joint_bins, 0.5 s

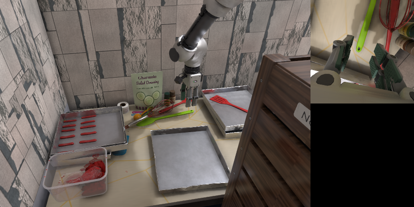R joints -30 95 49 0 34 -69, 885 197 77, 3 2 -100, 99 16 3, 47. Camera 86 465 624, 82 -12 -56, -15 -99 -2

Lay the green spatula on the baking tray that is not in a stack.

128 155 91 125 138 131 79
